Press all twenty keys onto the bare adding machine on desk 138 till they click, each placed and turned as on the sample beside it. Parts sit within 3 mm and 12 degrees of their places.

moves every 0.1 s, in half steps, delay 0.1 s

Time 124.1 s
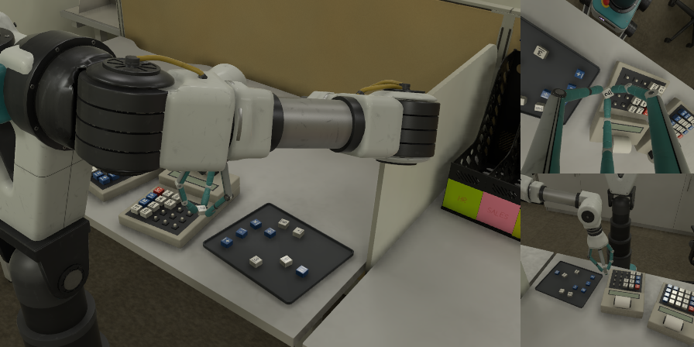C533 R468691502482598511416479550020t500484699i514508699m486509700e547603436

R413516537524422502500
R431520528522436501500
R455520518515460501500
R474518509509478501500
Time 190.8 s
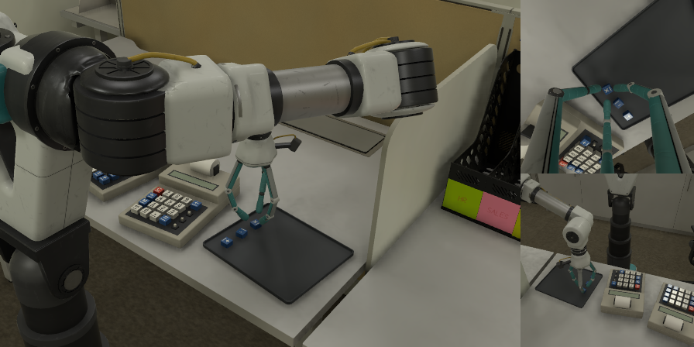C533 R501701507500600500466500406029t500479699i518510700m482510700e548589440

hold
R497506499
R497514499
R497520499
R497520499t500502500i497498500m503499500
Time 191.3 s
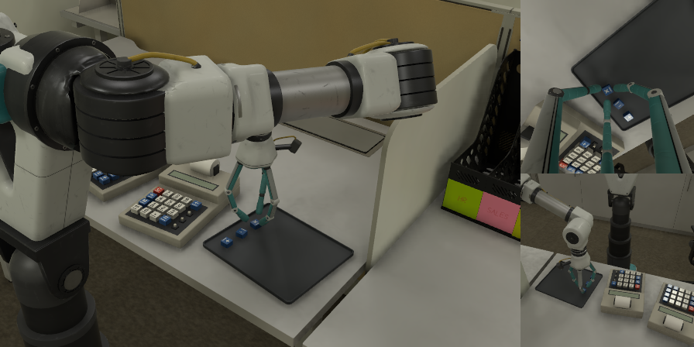C533 R501702507500600500467500406029t500479699i518510700m482510700e548591440

R497516499t500504500i495497500m505498500e497504503
R497510499t500504500m505497500
R498504501t500504500i496498500m504497500
Rt500502500i497498499m503498499
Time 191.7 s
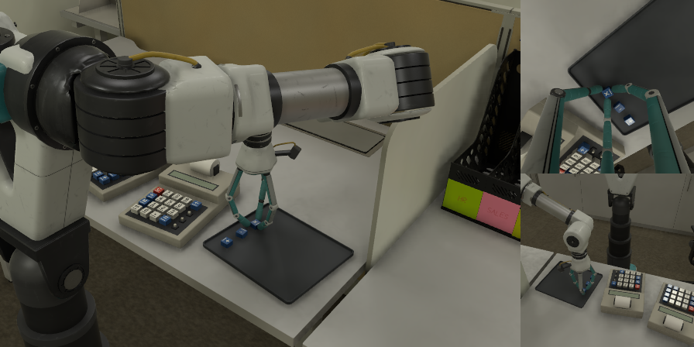C533 R501705507500600500467500406021t500483699i514508700m486509700e547591440

Rt500502499i496497498m504497498
hold
Ri497498499
Rt500503499i497499499
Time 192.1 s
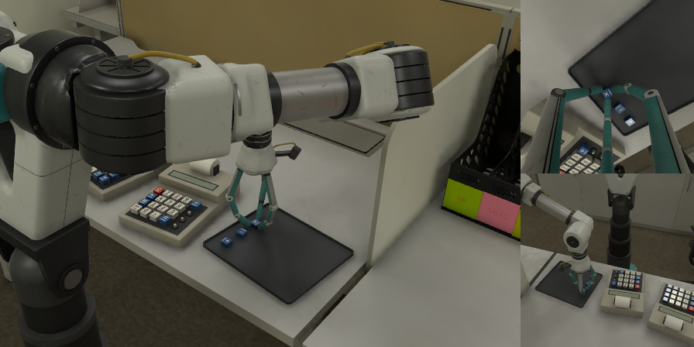C533 R501705507500600500467500406019t500483699i513507699m486508699e547591440

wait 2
R496488499500506500500
R491476499500514500500
R478462499501534504500
R463452498503552508500
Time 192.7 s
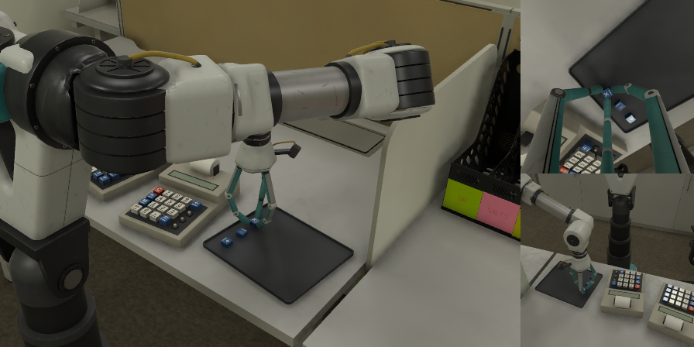C533 R499702507499600500459500409019t500483699i513507699m486508699e548590440

R442452499505570515500
R425456499505582520500
R413468499502588525500
R408478498499590528500e504530486
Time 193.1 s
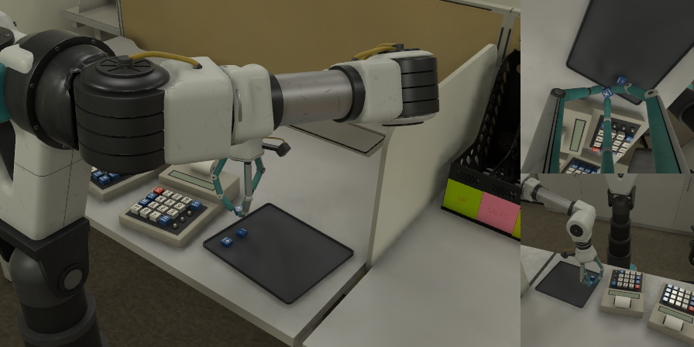C533 R487695508490599506423496436019t500483699i513507699m486508699e549592437

R408488498497588529500
R410496498495584529500
R422502500494572525500
R436506499495558523500
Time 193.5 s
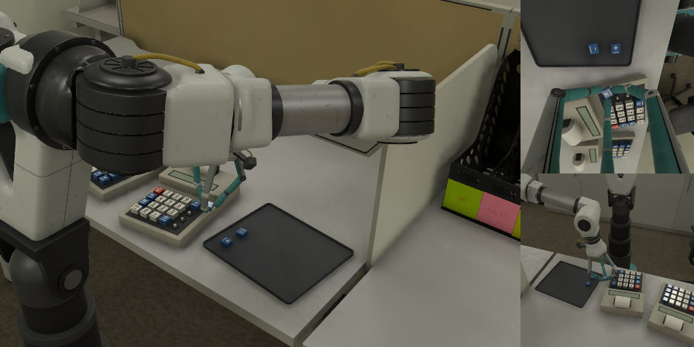C533 R472694508478597512404481481019t500483699i513507699m486508699e548600436

R456508501497538516500
R472508499497522510500
R485506501499510504500
hold
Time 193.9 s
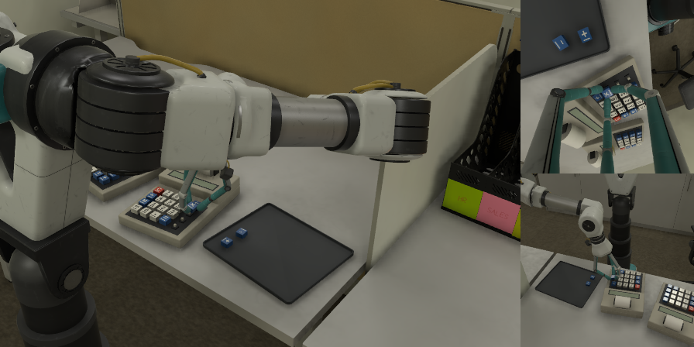C533 R466695508474595514404473499019t500483699i513507699m486508699e547605435

hold
hold
R498502501503500501500
R498504501
R496508499504500501500
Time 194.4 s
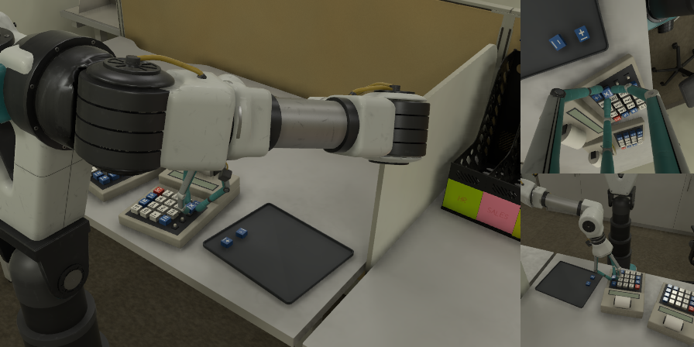C533 R465696509473595515404473500019t500483699i513507699m486508699e548606434

R496508499
R496506499
R496504501
hold
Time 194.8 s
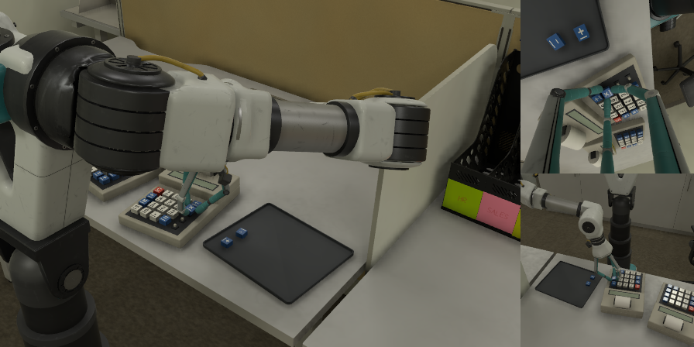C533 R465697509473595517404473499019t500483699i513507699m486508699e548607434

hold
hold
Rt500502499i498499499m502497499
Rt500501500i499500500m501499500
